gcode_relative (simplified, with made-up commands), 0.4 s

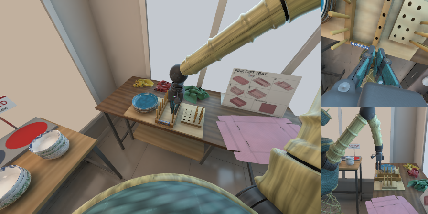R 574 -189 154, 0 0 -100, -52 -85 0, 9. Base. Head -11 43. Camera 131 -16 611, 72 -14 -68, -19 -98 0

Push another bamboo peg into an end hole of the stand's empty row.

G91 G1 X0.3 Y0.2 Z-27.1 A0.0 B0.0 C0.0 S0.0
